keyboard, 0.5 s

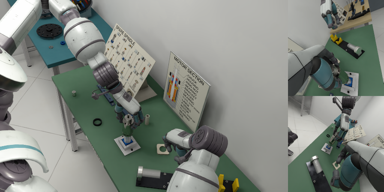R 176 924 612, -1 100 1, -50 -1 87, 12, tips 24 35 133, 26 81 135, 9 55 93. L -8 969 808, -1 100 0, -93 -1 36, 41, tips 21 -27 153, 34 -88 154, 9 -89 154. Base. Camera 1143, 5 70 71, 100 -7 0

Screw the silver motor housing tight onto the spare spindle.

L> d1 e20 x15
